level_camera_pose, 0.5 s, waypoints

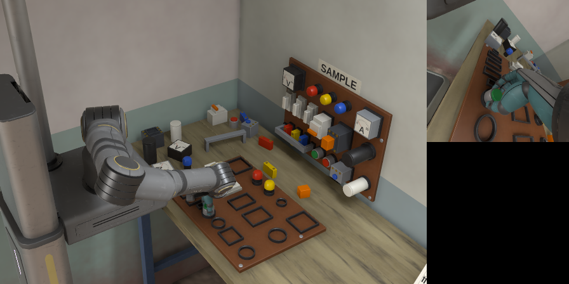R -12 1045 1221, -1 100 0, -17 -1 99, 24, tips 13 20 104, 19 56 105, 3 57 104. Base. Camera 1081, 0 56 83, 100 0 0
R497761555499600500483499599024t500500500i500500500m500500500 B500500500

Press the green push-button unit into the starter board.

R497756556499600500483499599027t500499500i500502500m500501500
